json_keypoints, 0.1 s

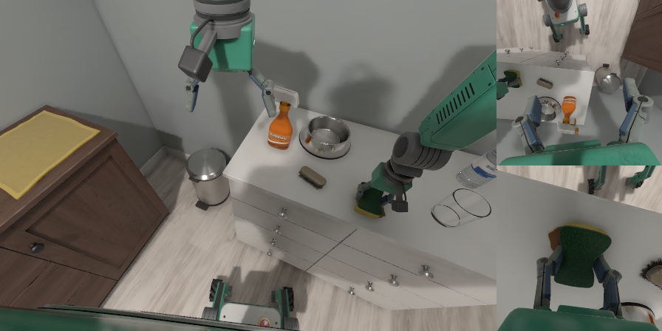R 431 -321 21, 0 0 -100, 32 95 0, 46. L 396 65 336, 0 0 -100, 0 100 0, 116. Base. Head 6 53. Camera 117 8 555, 60 6 -80, 10 -100 0
{"right": {"points": [430.7, -321.4, 140.7, 420.2, -352.4, 20.6, 441.7, -289.6, 20.8]}, "left": {"points": [396.1, 64.8, 456.1, 395.9, 132.7, 336.1, 395.8, -3.3, 336.1]}, "base": [0.0, 0.0, 0.000], "head": [0.099, 0.920]}

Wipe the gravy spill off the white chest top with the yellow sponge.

{"right": {"points": [418.7, -356.0, 139.7, 408.3, -386.1, 19.7, 428.8, -326.1, 19.6]}, "left": {"points": [396.2, 64.2, 456.1, 395.9, 132.3, 336.2, 395.9, -3.7, 336.1]}, "base": [0.0, 0.1, 0.000], "head": [0.099, 0.917]}
